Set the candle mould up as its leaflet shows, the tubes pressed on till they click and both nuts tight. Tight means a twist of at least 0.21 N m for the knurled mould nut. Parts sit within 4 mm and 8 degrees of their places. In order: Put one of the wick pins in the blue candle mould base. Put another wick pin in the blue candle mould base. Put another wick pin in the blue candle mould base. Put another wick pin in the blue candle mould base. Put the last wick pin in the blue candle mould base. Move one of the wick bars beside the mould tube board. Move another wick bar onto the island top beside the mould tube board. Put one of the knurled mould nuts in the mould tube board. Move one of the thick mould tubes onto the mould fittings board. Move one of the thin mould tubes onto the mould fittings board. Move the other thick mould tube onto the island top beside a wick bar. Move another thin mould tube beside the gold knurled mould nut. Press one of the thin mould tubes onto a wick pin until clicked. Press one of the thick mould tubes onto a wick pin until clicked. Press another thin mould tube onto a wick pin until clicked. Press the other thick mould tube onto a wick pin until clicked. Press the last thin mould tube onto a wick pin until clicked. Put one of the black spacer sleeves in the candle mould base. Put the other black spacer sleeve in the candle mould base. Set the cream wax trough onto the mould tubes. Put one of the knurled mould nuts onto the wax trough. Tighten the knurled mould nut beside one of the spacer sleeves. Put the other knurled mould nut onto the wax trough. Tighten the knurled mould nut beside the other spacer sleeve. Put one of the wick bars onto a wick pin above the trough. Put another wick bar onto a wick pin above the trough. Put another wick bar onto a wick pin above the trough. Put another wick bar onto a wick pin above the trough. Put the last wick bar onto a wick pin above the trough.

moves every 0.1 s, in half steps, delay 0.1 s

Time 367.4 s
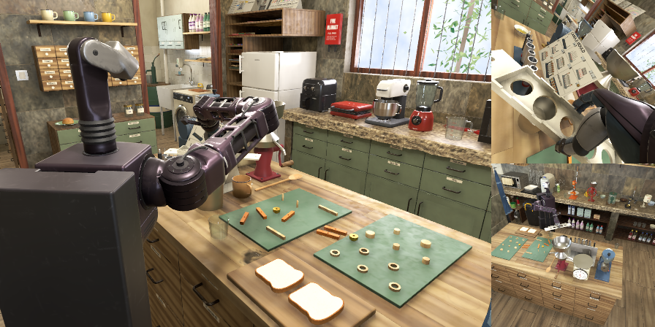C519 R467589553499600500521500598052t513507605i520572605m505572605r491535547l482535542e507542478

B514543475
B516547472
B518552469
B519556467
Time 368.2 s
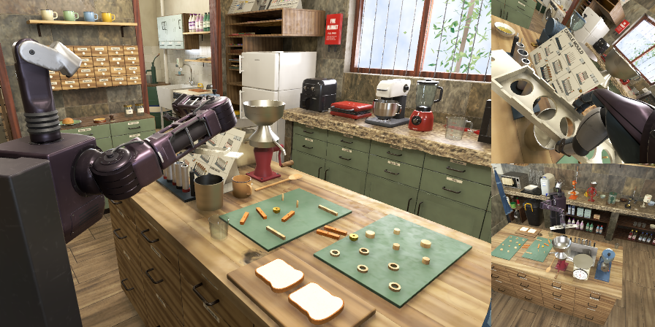C519 R451589565500600500539500592052t513507605i520572605m505572605r491535547l482535542e479542483

B524568459
B524570459
B525571458
B525571457
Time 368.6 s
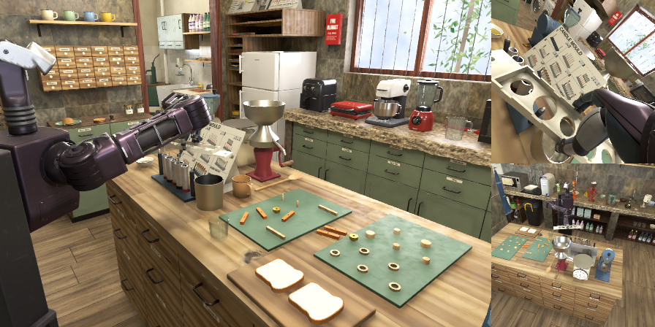C519 R443589574499600500550500587052t513507605i520572605m505572605r491535547l482535542e460542489

B525570458
B524569459
B523566461
B523565462
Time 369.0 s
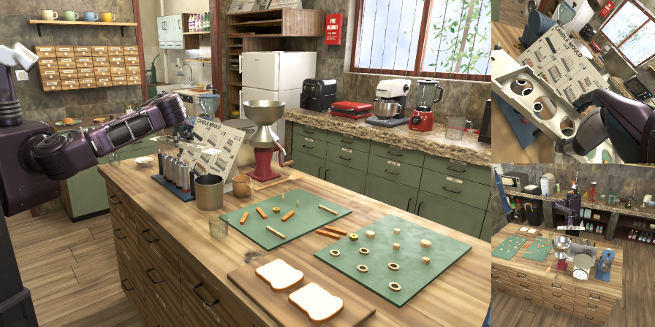C519 R435589584500600500560500580052t513507605i520572605m505572605r491535547l482535542e442542498

Ri500481497m499481495r500501500 B522563463
B520558465
B519555467
B518551470
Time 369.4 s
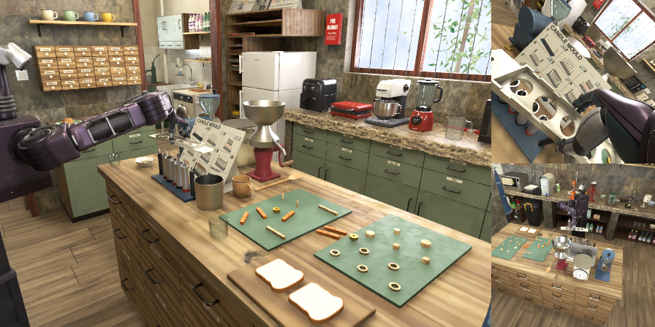C519 R430589594500600500568500573052t513507605i521572605m505572605r491536547l482535542e427542508

B516547472
B514541476
B512536479
B510530482
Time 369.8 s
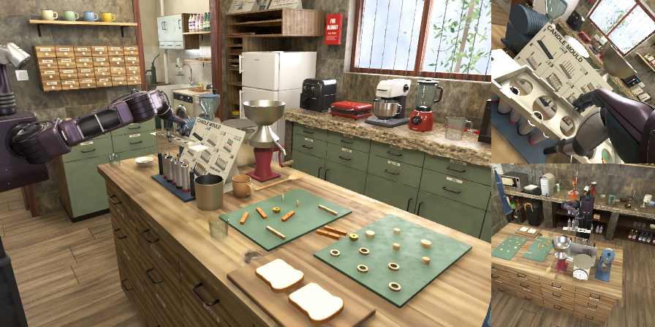C519 R426589601500600500574500568052t513507605i521571605m505572605r491536547l482535542e416542516

B508525485
B506519489
B504513492
B502507496
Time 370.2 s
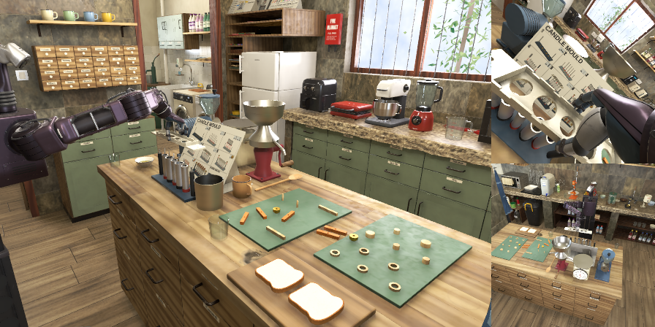C519 R425589605500600500576500564052t513507605i521571605m505572605r491536547l482535542e411542521

hold
hold
hold
hold
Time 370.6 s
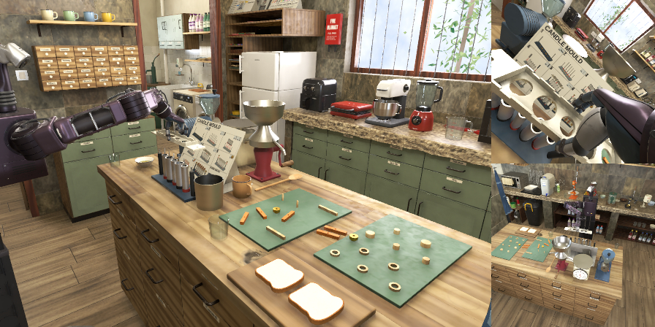C519 R425589605499600500577500564052t513507605i521571605m505572605r491536547l482535542e410542522

hold
R487512522500502500500
R478528542500504500500
R468544567500506498500
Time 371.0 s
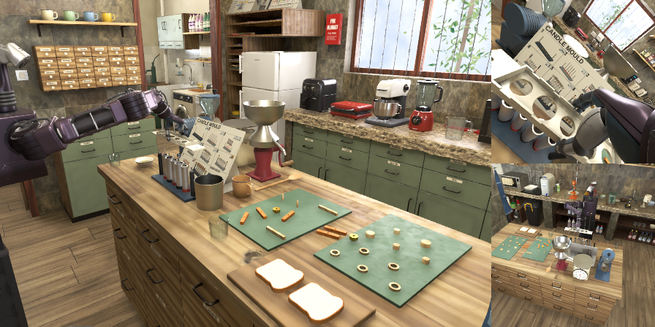C519 R424591607499600500577500564052t513507605i521571605m505572605r491536547l482535542e410543523

R463556578500506498500
R467568570500506498500
R474576551t504537491i498481498e478542559
R486570525e488534534
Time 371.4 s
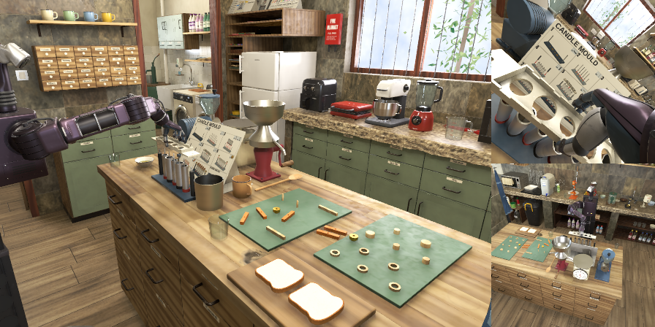C519 R418603621500600500580500560052t513507605i521571605m505572605r491536547l482535542e405548537

R494554507
R496530499
R496514499
hold
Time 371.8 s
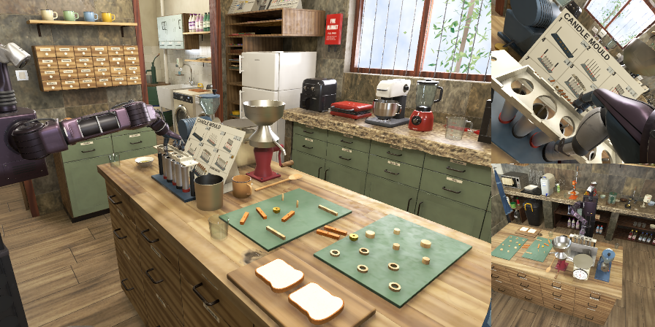C519 R417612623500600500580500560052t514507605i520572605m505571605r491536547l482535542e404554542

hold
hold
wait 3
Rt501537490m500482496
hold
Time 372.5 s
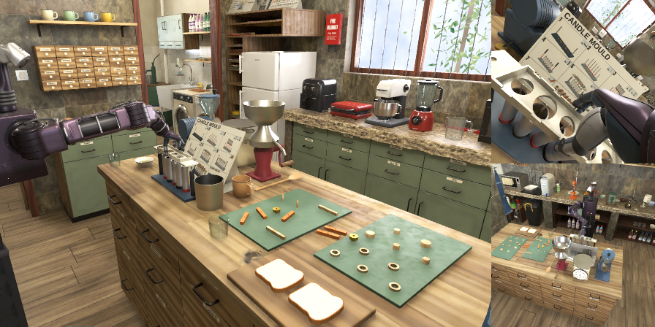C519 R417612623500600500580500560052t514507605i520572605m505571605r491536547l482535542e404554542

hold
hold
hold
R496502499
R498506500500500502500
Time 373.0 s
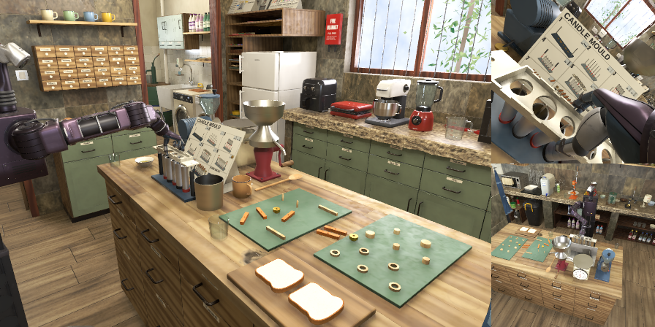C519 R417612623500600500580500560052t513507605i520572605m505572605r491536547l482535542e404554542

R498506500
R498504500
hold
hold
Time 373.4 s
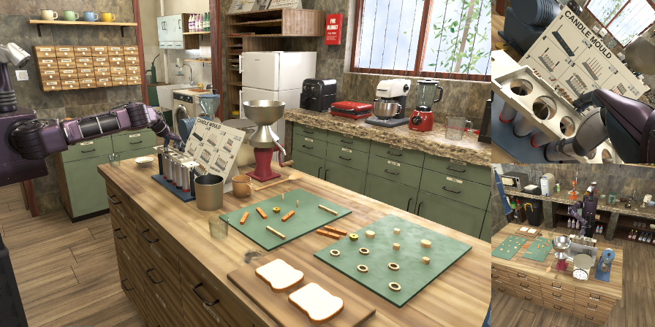C519 R417614623499600500580501560052t513507605i520572605m505572605r491536547l482535542e404555542

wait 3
R496500501
R494504501
R494508501498500500500
R496510501
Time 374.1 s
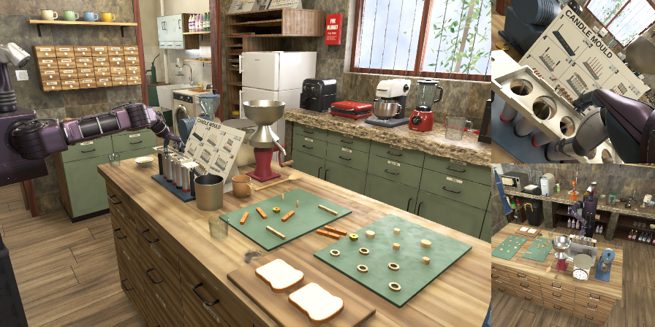C519 R417614623499600500580501560052t513507605i520572605m505572605r491536547l482535542e404555542

R498510500
R498510500
R496508499
R496508499
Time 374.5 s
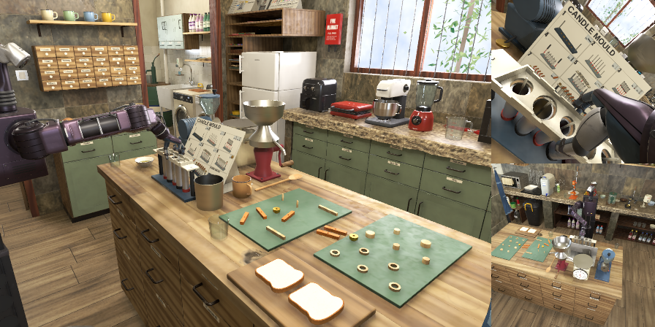C519 R417617623499600499580501560052t513507605i520572605m505572605r491536547l482535542e404557543

R496508501
R496510501
R498510500
R498510500
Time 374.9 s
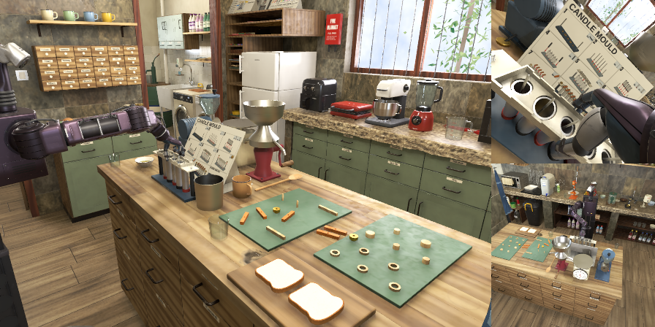C519 R417619623499600499580501560052t513507605i520572605m505572605r491536547l482535542e404558543

R498508500
hold
hold
Rt502528495i499485499m500486498
R496498499t500510500i500495500m500495500
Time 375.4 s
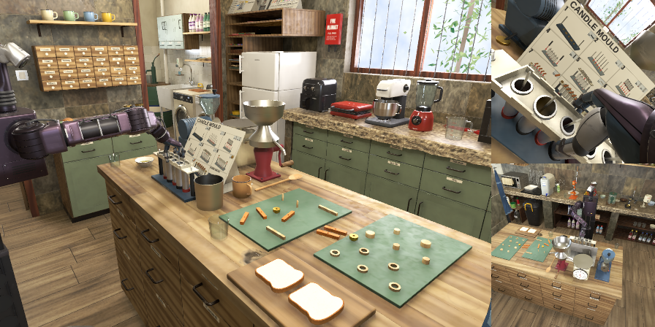C519 R417620623499600499580501560052t513507605i520572605m505572605r491536547l482535542e404559543

R496496499t500499500i500501500m500501500
R496490501t500497500i500503500m500503500
R496466501t500496500i500505500m500505500
R499438498t500488499i500512500m500512500r500498502l500499503
R508414483t499491499i499508500m500508500r500499502e506448475
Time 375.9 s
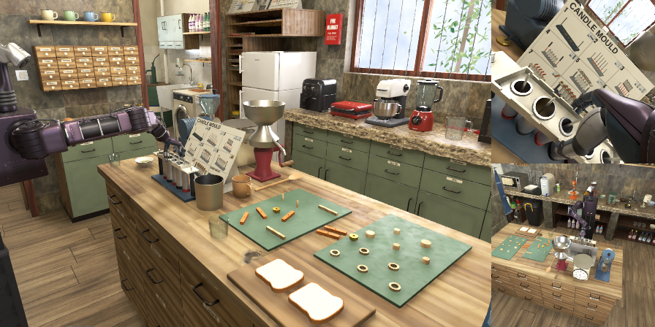C519 R417618623499600499580501560059t514504605i521575605m505575605r491536547l482535542e404558543

R521406464500498500500t499496500i499501500m500502500r500498506l501498505
R542436432l500499502
R561476403500496500500r500500503l501498503
R573508390t500502500r500500502l501499502e544506391
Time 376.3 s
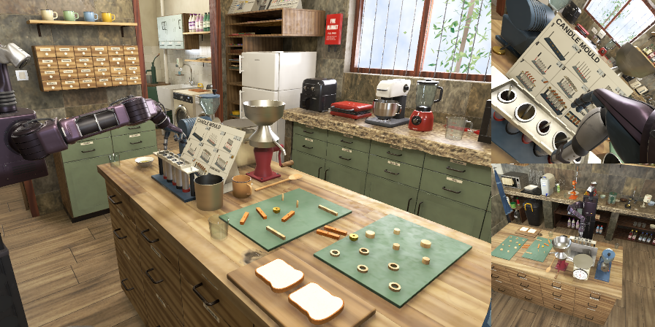C519 R421602617500600500579501561072t513496604i520581606m505581606r491534552l482533547e407549535

R576518386500496500500r500500502e536510389
R573520388500496500500l500500501e527512385
R569520387500494500500l500500501e519518390
R569518389e510518394
